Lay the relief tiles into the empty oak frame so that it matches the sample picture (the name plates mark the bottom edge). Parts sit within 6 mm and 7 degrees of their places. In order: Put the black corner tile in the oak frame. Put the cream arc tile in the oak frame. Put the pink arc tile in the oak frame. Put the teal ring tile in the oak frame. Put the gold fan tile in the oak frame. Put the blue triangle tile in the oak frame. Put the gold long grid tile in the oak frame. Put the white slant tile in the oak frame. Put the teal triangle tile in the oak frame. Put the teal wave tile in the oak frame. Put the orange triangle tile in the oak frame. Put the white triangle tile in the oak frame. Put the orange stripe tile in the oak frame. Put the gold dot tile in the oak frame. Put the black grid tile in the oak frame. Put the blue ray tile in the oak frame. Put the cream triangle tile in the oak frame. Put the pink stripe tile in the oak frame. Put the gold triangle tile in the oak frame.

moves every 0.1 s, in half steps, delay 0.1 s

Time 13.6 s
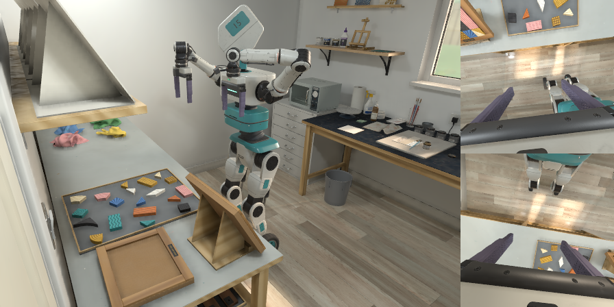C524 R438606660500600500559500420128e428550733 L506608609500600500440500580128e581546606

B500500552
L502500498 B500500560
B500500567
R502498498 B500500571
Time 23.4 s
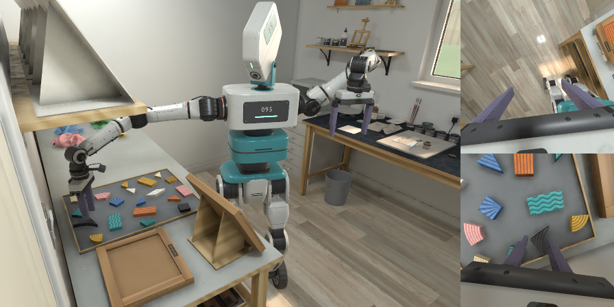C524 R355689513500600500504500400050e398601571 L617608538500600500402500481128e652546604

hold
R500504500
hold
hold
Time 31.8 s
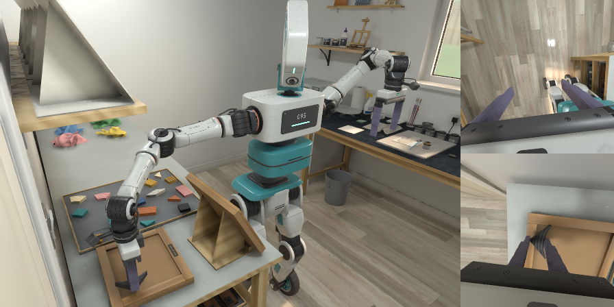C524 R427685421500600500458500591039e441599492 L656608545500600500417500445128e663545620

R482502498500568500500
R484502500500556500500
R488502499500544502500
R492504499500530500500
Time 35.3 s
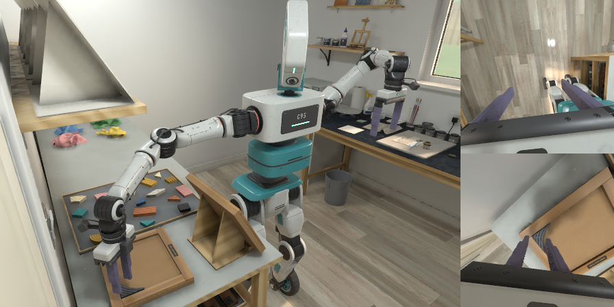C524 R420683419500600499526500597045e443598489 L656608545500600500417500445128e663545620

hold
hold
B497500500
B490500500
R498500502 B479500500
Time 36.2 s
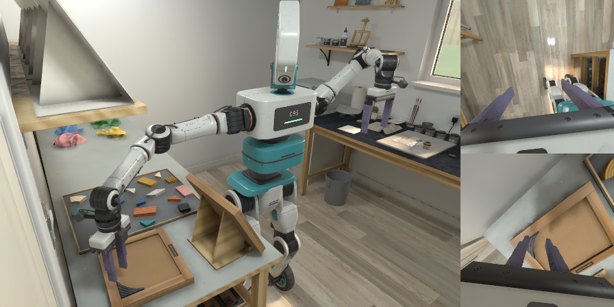C524 R413682431500600500526500597045e436598500 L648608556500600500417500445128e656545631

B439500500
B436500501
B436500501
B437500500
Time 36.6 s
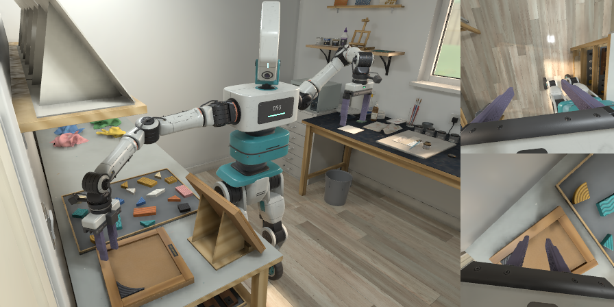C524 R398682453500600500526500597045e421598522 L633608579500600500417500444128e641545653

B439500500
B443500500
B449500500
B457500500
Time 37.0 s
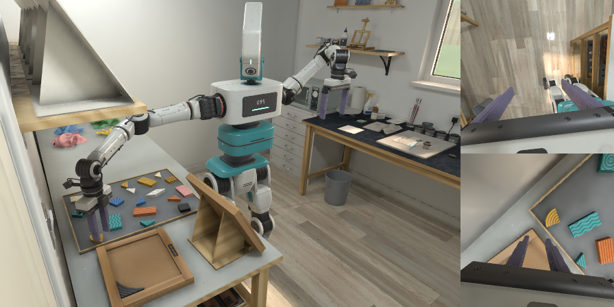C524 R383682475500600500526500597045e406598545 L618608602500600500417500444128e625545676

B466500500
B475500500
B486500500
hold
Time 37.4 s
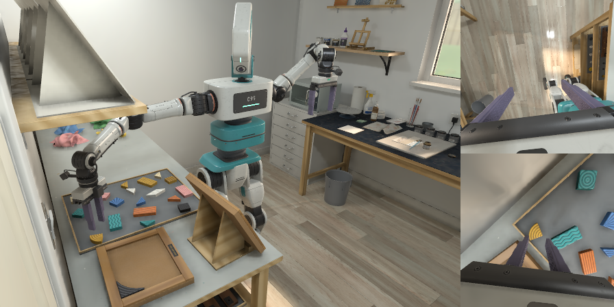C524 R374682489500600500526500597045e397598559 L609608615500600500417500444128e617545690

hold
hold
hold
hold
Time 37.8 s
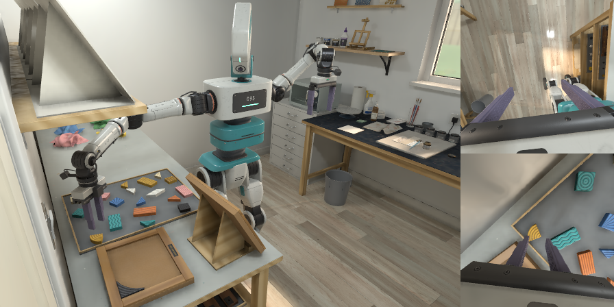C524 R374682489500600500526500597045e396598559 L609608616500600500417500444128e616545690

hold
hold
R497500512500484500516
R495502529500468500500
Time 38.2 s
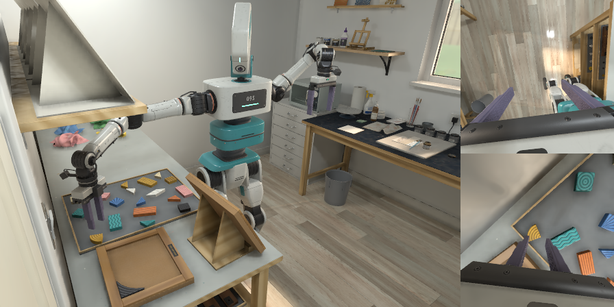C524 R373682490500600500524500597045e396598559 L609608616500600500417500444128e616545690

R493504545500450500500
R492504557500434500500
R491504561500428500500
R489504562500428500500e475520567
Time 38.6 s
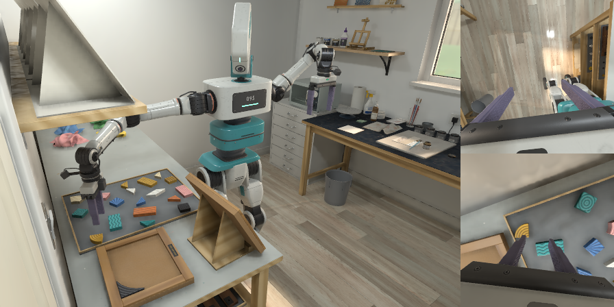C524 R372683501500600500482500598061e390600570 L609608616500600500417500444128e616545691

R487504562500426500500
R487506562500426500500
R481506563502426500500
R479506561502426500500e490506555
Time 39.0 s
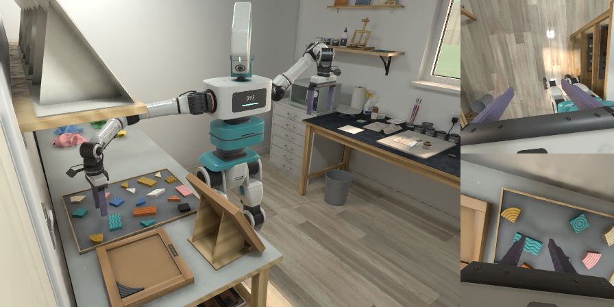C524 R369684514499600499432500573061e385603586 L609608616500600500417500444128e616545690

R476506559500428500500e492508555
R472504555500428498500e495504549
R468504554502426500500e496498541
R466506552500426500500e496498537
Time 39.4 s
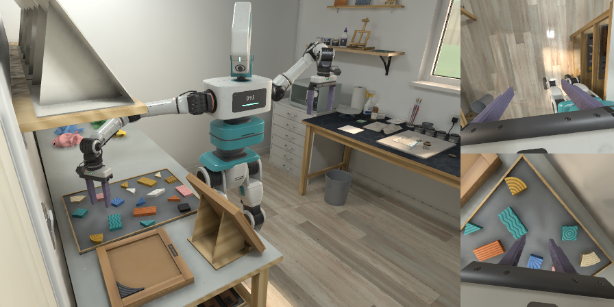C524 R362685529500600500402500518061e383604600 L609608616500600500417500444128e616545691

R461506549500426500500e500502536
R457504547500426500500
R453506544502426500500
R450506540500426500500
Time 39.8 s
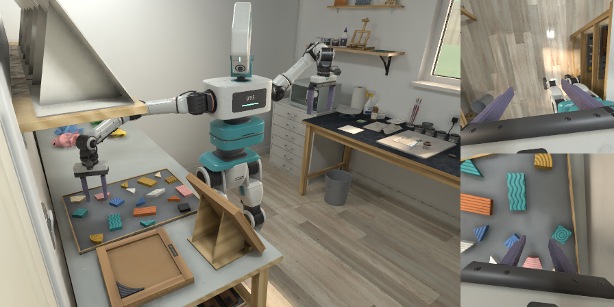C524 R354686538500600499405500469061e383604605 L609608616500600500417500444128e616545691

R448506536500426500500e501506508
R445506534500426502500e500510502
R445504530500424502500e499506494
R443504528500424502500e501506490
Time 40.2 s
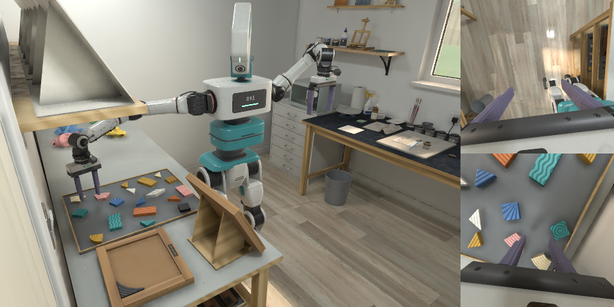C524 R340687547500600500443500418061e383605607 L609608616500600500417500444128e616545691

R443504527500426502500
R444504524500428500500
R450506522500436500500
R460508517500448502500
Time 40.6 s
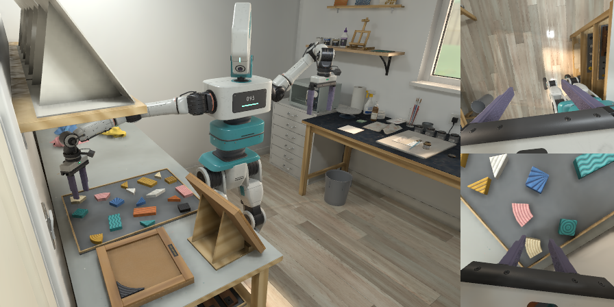C524 R329688552501600500488500401061e383606603 L609608616500600500417500444128e616545691

R471510511500464502500
R481512508500476502500
R490512503500488502500
R496510500500496502500
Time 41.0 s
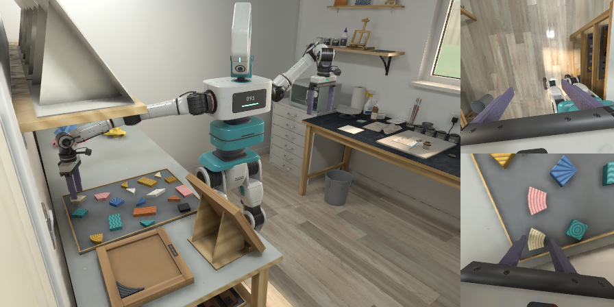C524 R324691554501600500513499401061e384608597 L609608616500600500417500444128e616545691

R498508500
hold
hold
hold
R494506503500498500500
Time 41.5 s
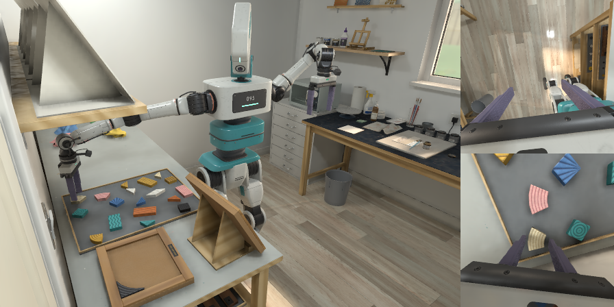C524 R323692554500600500514500401061e384608596 L609608616500600500417500444128e616545691

R490510503
R494514501
R498516500
R500516500
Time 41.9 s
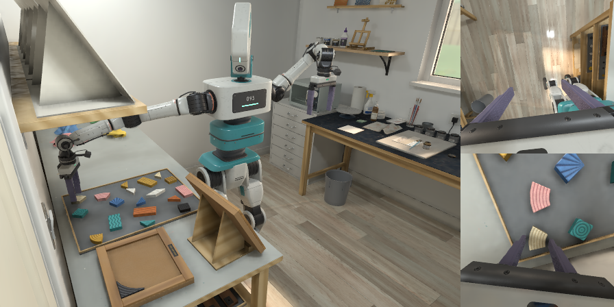C524 R322694555500600500515500401061e384610594 L609608616500600500417500444128e616545691

R500512500
hold
hold
R500500500500500500477
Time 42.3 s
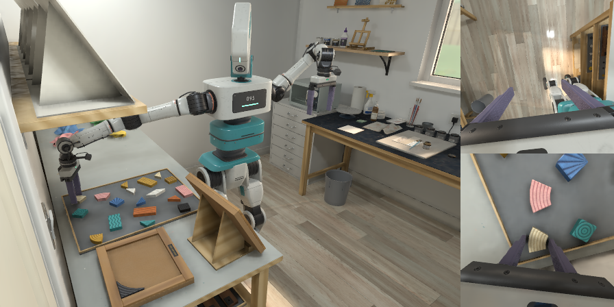C524 R322697555500600500514500401061e385611592 L609608616500600500417500444128e616545691

hold
hold
hold
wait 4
R500472500
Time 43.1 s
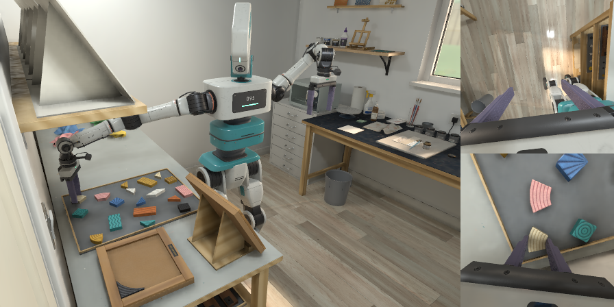C524 R322697555500600500515500401047e385611592 L609608616500600500417500444128e616545691

R500444500
R500434502
R500440500
R502466500
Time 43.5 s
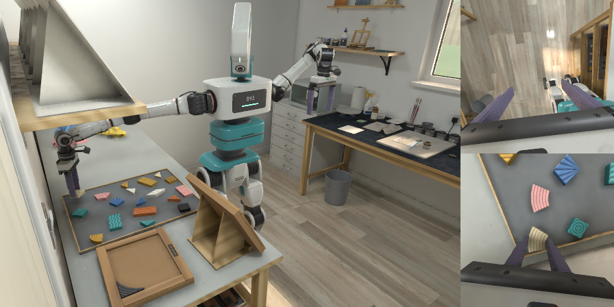C524 R322687555500600500514500401047e383605596 L609608616500600500417500444128e616545690

R500490500
R500500500
hold
B501500500
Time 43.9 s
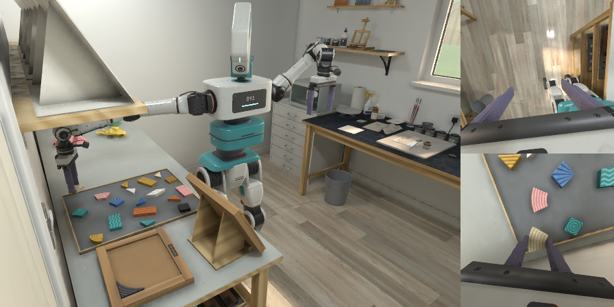C524 R322682555500600500514500401047e383603597 L609608616500600500417500444128e616545690

B507500500
B519500500
B532500500
B544500500
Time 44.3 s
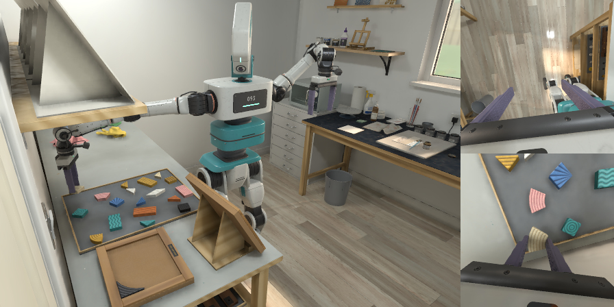C524 R325682551500600499514499401047e387603591 L611608612500600500417500444128e620545684

B553500500
B558500500
B560500500
B560500501
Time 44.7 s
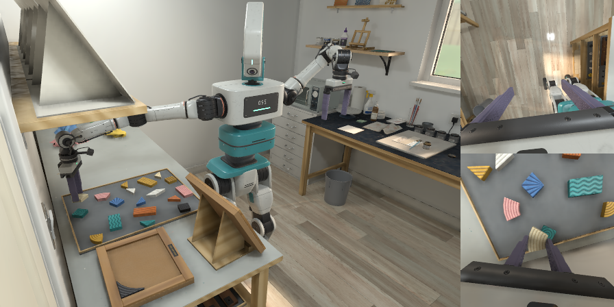C524 R337682533500600500514500401047e397603576 L623608594500600500417500444128e630545669

B556500501
B549500500
B539500500
B528500500
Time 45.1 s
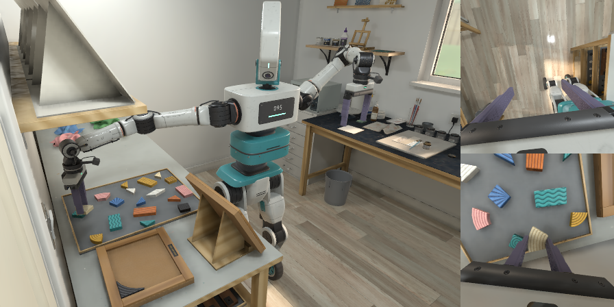C524 R351682512500600500515500401047e412603555 L637608573500600500417500444128e644545648

B516500500
hold
hold
hold
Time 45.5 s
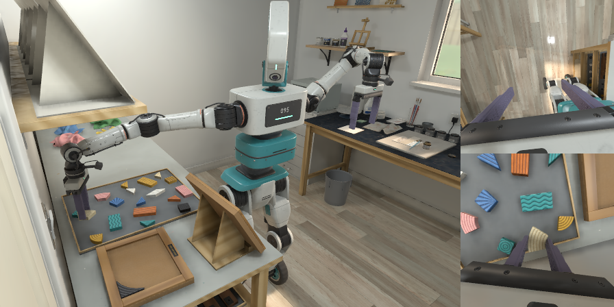C524 R356682505500600500515500401047e416603548 L642608566500600500417500444128e649545641

hold
hold
hold
hold
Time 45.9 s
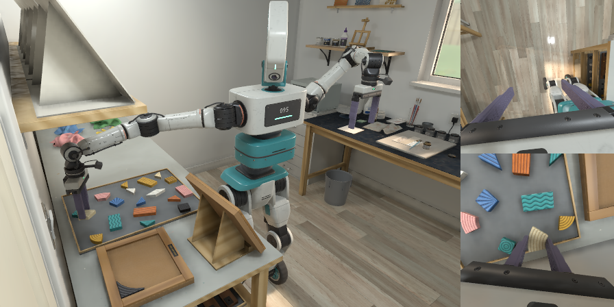C524 R355682505500600500515500401047e416603548 L642608567500600500417500444128e649545642

R513500489500514500500
R527500473500532500500
R542502457500550500500
R552502446500564498500
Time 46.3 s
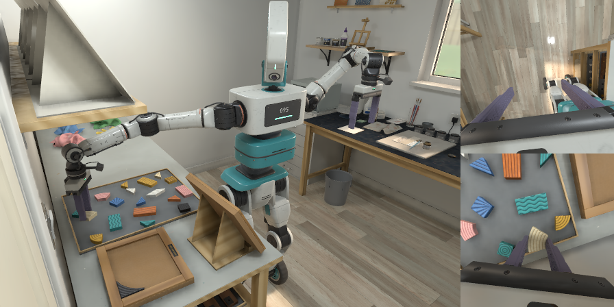C524 R359682501500600500498500400047e416602549 L642608567500600500417500444128e649545642

R558502441500572498500
R562502439500574498500e501502490
R562502439500574500500
R560502439500574500500
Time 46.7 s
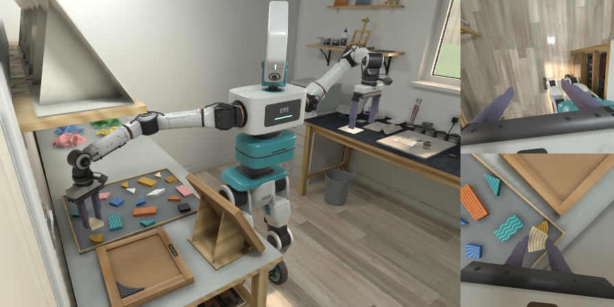C524 R371683490500600500452500412047e416601548 L642608567500600500417500444128e649545641

R560502441500574498500
R560502441498574498500
R560502439498574500500e505502469
R560502439500574500500e508502465
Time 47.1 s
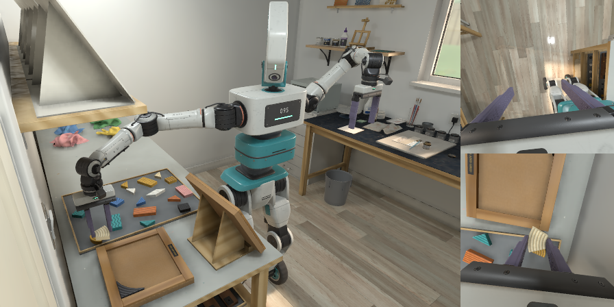C524 R384684476500600500412500452047e416600542 L642608567500600500417500444128e649545641

R560502439500574498500e510500459
R560502441500572498500e511498457
R560502439500572500500e513498456
R560502439500574500500
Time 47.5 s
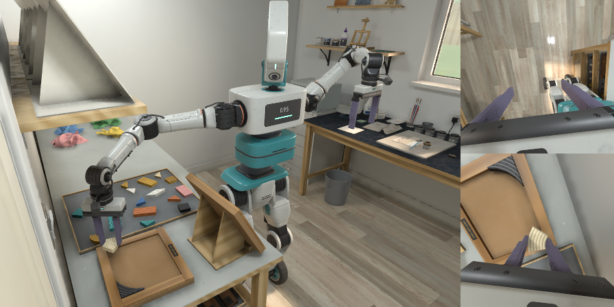C524 R397684463500600500400500506047e419600533 L642608567500600500417500444128e649545642

R560502441500574500500
R560502439498574500500
R560504439498574500500
R558502441500572498500
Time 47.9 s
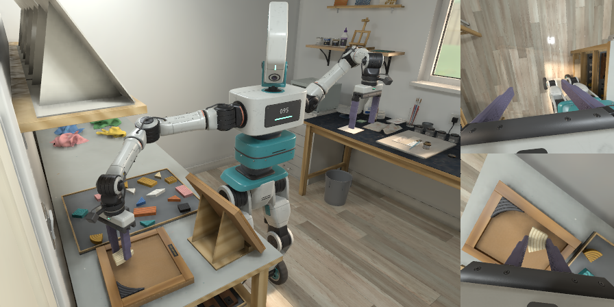C524 R411685449500600500419500559047e423599521 L642608567500600500417500444128e649546642

R558502443500570498500
R552502446500566500500
R543502455500556500500
R535504466500544500500e528496463
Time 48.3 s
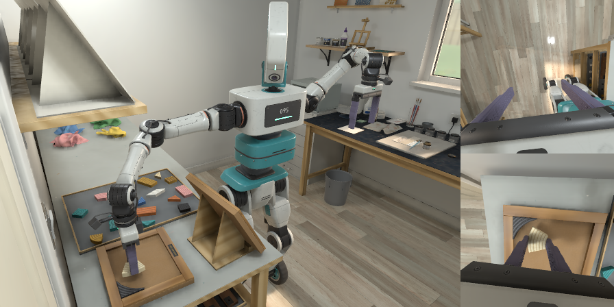C524 R423685437500600500461500592047e430598509 L642608567500600500417500444128e649546642

R523506475500530500500e521494474
R514506484498518500500e512498483
R507506491498508500500e505502491
R504506498e504502496
